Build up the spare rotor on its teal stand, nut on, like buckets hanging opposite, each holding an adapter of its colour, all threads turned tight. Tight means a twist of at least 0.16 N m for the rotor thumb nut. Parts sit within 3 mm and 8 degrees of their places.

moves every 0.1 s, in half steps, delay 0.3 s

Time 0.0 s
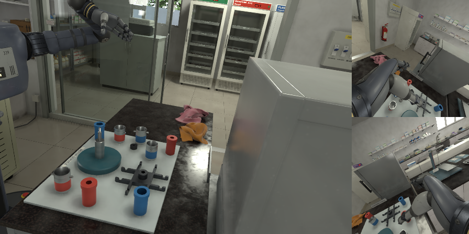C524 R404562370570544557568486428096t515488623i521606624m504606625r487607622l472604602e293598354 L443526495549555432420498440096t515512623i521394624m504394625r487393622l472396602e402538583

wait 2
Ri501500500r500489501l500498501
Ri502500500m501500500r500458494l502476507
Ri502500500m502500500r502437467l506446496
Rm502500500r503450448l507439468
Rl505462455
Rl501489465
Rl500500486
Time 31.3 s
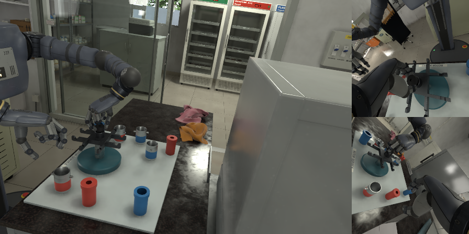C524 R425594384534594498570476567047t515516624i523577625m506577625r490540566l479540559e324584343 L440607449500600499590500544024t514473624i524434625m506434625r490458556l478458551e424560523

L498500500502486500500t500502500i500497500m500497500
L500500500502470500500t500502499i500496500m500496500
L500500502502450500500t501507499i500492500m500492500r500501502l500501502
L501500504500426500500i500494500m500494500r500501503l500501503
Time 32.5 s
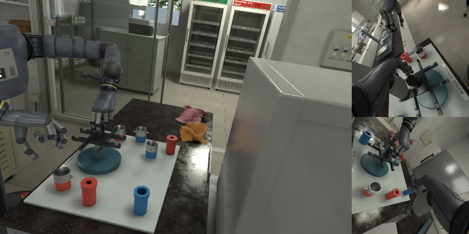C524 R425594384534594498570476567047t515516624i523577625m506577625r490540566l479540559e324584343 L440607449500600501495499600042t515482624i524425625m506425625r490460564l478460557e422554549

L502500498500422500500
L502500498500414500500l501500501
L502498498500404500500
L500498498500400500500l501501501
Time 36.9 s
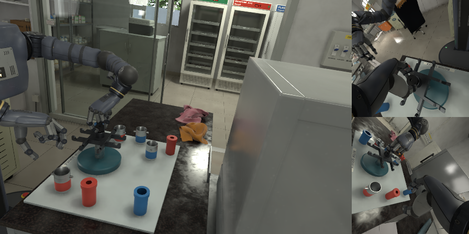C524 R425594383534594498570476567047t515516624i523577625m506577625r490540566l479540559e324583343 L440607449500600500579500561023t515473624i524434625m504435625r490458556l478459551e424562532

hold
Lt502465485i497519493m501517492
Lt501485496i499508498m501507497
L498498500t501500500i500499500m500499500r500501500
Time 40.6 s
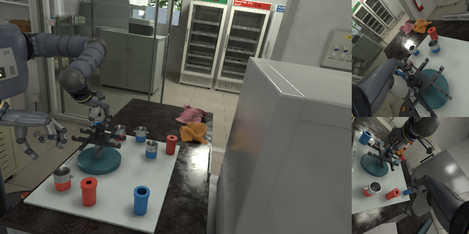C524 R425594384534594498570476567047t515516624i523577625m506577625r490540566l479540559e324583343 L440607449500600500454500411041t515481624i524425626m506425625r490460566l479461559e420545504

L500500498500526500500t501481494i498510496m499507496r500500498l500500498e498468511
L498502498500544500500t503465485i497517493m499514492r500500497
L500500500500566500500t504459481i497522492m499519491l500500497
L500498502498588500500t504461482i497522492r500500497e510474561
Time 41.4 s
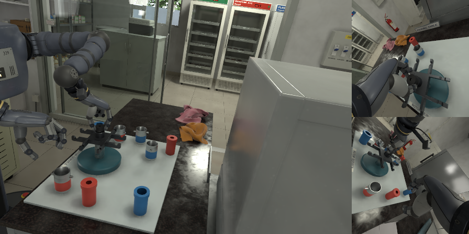C524 R425594383534594498570476567047t515516624i523577625m506577625r490540566l479540559e324583343 L440607449500600500414500448024t516472624i525433626m505434625r491460563l479460556e421538513

L500500500500600500500r499500497l500500498
L498500500500600500500e494506582
L498500500498594500500r500499498l500499498
L498500500498582502500
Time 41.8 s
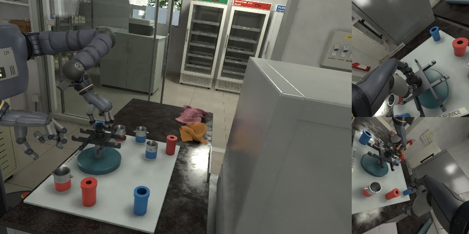C524 R425594384534594498570476567047t515516624i523577625m506577625r490540566l479540559e324583343 L440607449500600501403500523024t516473624i524433625m506434625r491460560l479460554e422537533

L498500500500574502500
L498500498500570500500r499499499l500499499
L498500498498566500500
L498498498498566500500e506554501
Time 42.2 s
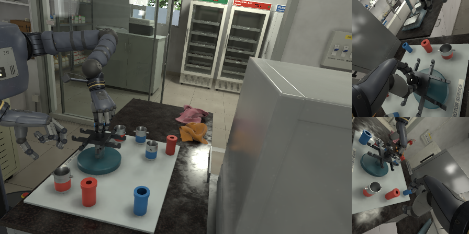C524 R425594384534594498570476567047t515516624i523577625m506577625r490540566l479540559e324583343 L440607449500600501441500581024t516472624i524432625m506434625r490459557l478459552e421539547

L498498498500572500500r500498499e509588492
L498500498500580500500e508600474
L498500500500588500500
L496500501500596500500
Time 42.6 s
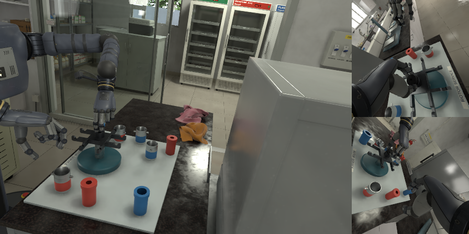C524 R425594384534594498570476567047t515516624i523577625m506577625r490540566l479540559e324583343 L440607449500600500488500599024t516473624i524433625m506434625r490458556l478458551e421546549

L496500501502602500500
L498500500500604498500
L496500501500584500500e499492413
L496498501502542500500
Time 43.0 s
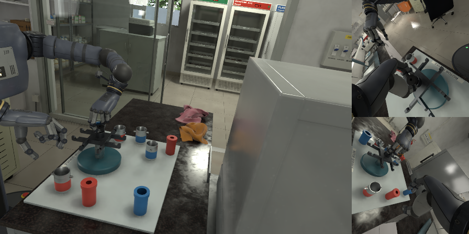C524 R425594383534594498570476567047t515516624i523577625m506577625r490540566l479540559e324583343 L440607449500600500551500586024t515473624i524433625m506434625r490457556l478458551e423561539

hold
Lt503459481m500518492
hold
Lt501476492i499513496m500511496
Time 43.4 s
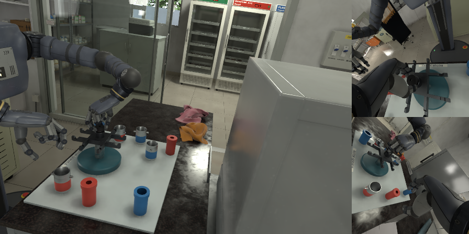C524 R425594383534594498570476567047t515516624i523577625m506577625r490540566l479540559e324583343 L440607449500600499590501544024t516473624i523433625m506435625r490457556l478458551e424561523

Lt501498500i500501500m499502500
L498500502500496500500t501501500i499498500m499499500
L498500502500490498500t501502500i499497500m500498500
L498500502502480498500t501502499i499496499m500496499
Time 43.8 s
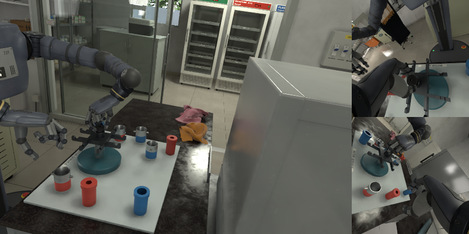C524 R425594383534594498570476567047t515516624i523577625m506577625r490540566l479540559e324583343 L440607449500600500590500544025t514473624i524433625m506434625r490457556l478458551e424561522

L500500502502462500500t501506500i500493500m500493500r500501502l500501501
L500500500500440500500t501507500m500492500r500502504l500502503
L500500502500418500500t500505500m501495500r500503505l501502506e498498582
L500500502500406500500t500501500r500501506l501501503
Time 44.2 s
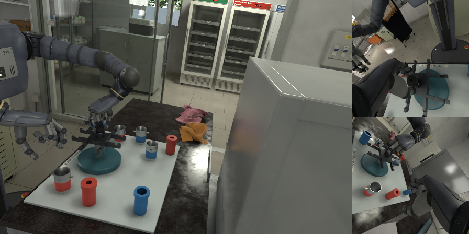C524 R425594383534594498570476567047t515516624i523577625m506577625r490540566l479540559e324583343 L440607449500600500586500551031t515477624i523430625m506432625r490457556l478458551e424561525

L500498502498406500500t500499500l500500502e491472579
L498498500498412500500r500499503l500500502e492450560
L498500498500418500500t500499500r500500502
L500500498500424500500r500500502
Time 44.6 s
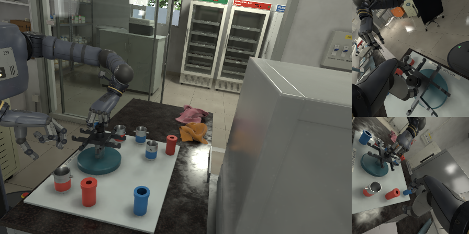C524 R425594384534594498570476567047t515516624i523577625m506577625r490540566l479540559e324583343 L440607449500600501544499590044t515483624i523425626m506424625r490460561l478460556e423561541

L500498500498428500500l500500501e495454509
L500498500498428500500r500501501
L500500500500428500500
L500500500500424500500l501500501e505482469
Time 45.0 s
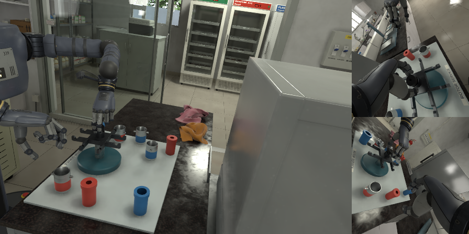C524 R425594383534594498570476567047t515516624i523577625m506577625r490540566l479540559e324583343 L440607449500600501483499599042t515482624i523425626m507424625r490459565l478460558e422551550

L502500500500414500500
L500500498500404500500l501501501
L500498498500400500500e509492419
L502500498500398500500
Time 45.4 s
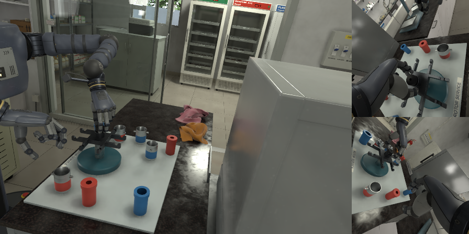C524 R425594384534594498570476567047t515516624i523577625m506577625r490540566l479540559e324583343 L440607449500600500433500575042t515482624i523425626m507424625r490460566l478460558e422544547

L500500500502396500500
L498500500502396502500e496508405
L500500500500398502500e491506408
L498502500500398502500e483488414
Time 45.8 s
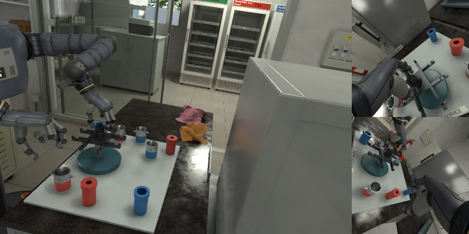C524 R425594384534594498570476567047t515516624i523577625m506577625r490540566l479540559e324583343 L440607449500600499400500510042t515482624i523425626m507424625r490460566l479461559e424544531

L498502500502396502500
L500498498502414500500e485514438
L498500500500456500500
L500500502500488500500
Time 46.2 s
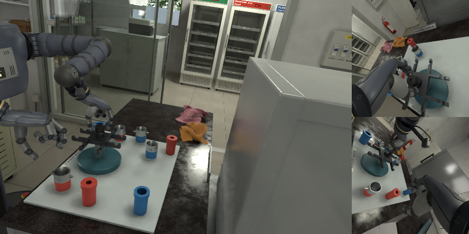C524 R425594384534594498570476567047t515516624i523577625m506577625r490540566l479540559e324583343 L440607449500600499423499436042t515482624i523425626m507424625r490460566l479461559e422544512

hold
hold
L500500500500502500500t500493500i500507500m500506500
L500500500500504500500t500488500i500512500m500511500
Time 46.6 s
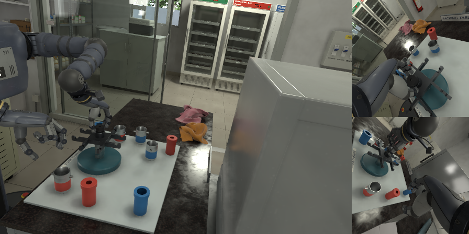C524 R425594383534594498570476567047t515516624i523577625m506577625r490540566l479540559e324583343 L440607449500600500454500411042t515482624i523425626m507424625r490460566l479461559e420546504

L500500500500508500500t500488500i500513500m500511500e499488506
L500500500500516500500t500495500m500511500e499480504
L498500500500532500500t500492498i499505498m500502499e500472512
L498500500498550500500t502475491i498512495m499508495r500499498l500500498
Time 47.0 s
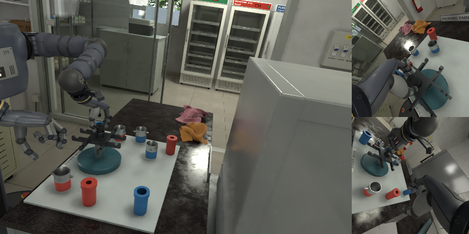C524 R425594383534594498570476567047t515516624i523577625m506577625r490540566l479540559e324583343 L440607449500600500453500412031t515476624i523431626m507430625r490460566l479461559e420546504

L500502498498574502500t504460482i497520492m499515491r500500497e508474547
L500500500500592500500t504459481i497523492m499517492r500500497l501500497
L500498502500600500500t504459481i497525491m499519492r500500497
L500498500500600500500t504460481r500500497l501499498
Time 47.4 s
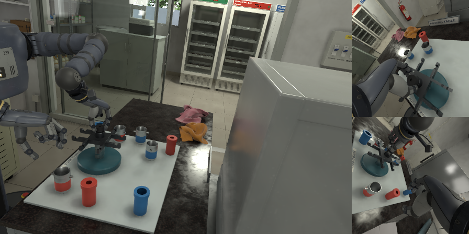C524 R425594383534594498570476567047t515516624i523577625m506577625r490540566l479540559e324583343 L440607449500600500433500426026t516475625i524432626m506433625r490460565l479461559e420540508

L500498500500600500500r500500497l500500498
L500498500500602500500i496524491r500500497l500500498
L500500500498602500500e495504592
L500500500498598500500r500499497l500499498
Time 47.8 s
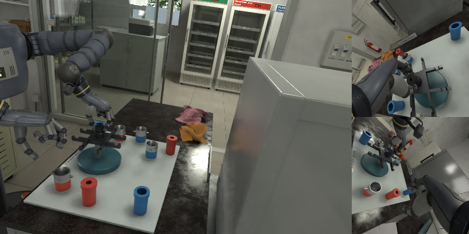C524 R425594384534594498570476567047t515516624i523577625m506577625r490540566l479540559e324583343 L440607449500600500401500490024t516473624i524433626m505434625r490460562l479461556e422537524

L500498500500588500500
L498500500500578502500
L498500500500572502500t503460481r499499499l500499499
L498498500498570500500
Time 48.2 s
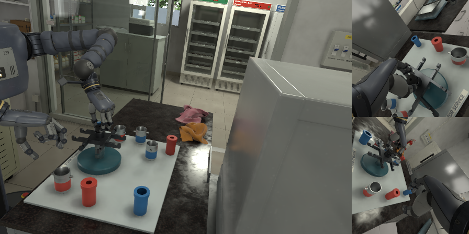C524 R425594384534594498570476567047t515516624i523577625m506577625r490540566l479540559e324583343 L440608449500600500422500562024t516472624i524433626m505434625r490460559l479460553e422538543

L498498498498568500500
L500498498500568500500r500499499l500499499e508564499
Re500500500 L500498498500574500500e510596486
L498500500500582500500e508592466
